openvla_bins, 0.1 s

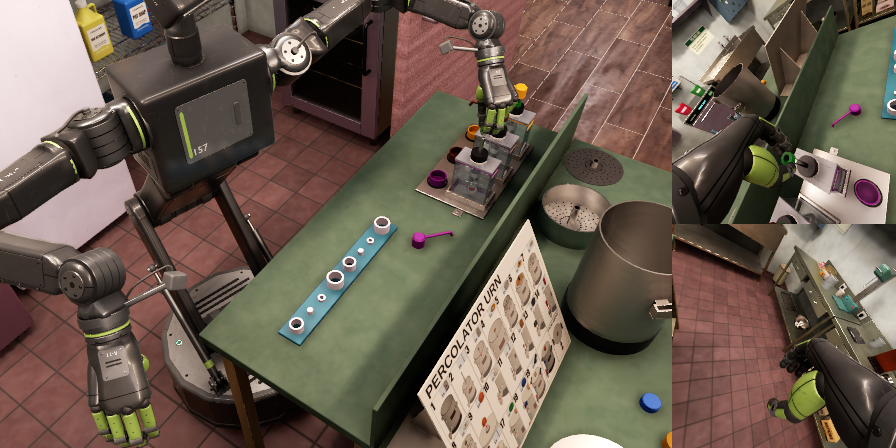R -274 272 848, 1 69 72, 30 69 -66, 50, tips 15 14 124, 21 79 125, 4 80 125, -12 80 122, -27 82 109. L 347 -228 1362, 1 69 72, -25 -70 67, 13, tips 15 -32 124, 24 -60 125, 6 -61 125, -10 -43 56, -22 -41 51. Base. Camera 1066, -1 -69 -73

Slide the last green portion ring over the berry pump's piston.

128 128 128 128 128 128 134 128 128 128 128 128 128 128 128 128 128 128 128 128 128 128 128 129 129 128 128 128 0 128 128 128 128 128 128 128 128 128 128 128 128 128 128 128 128 128 128
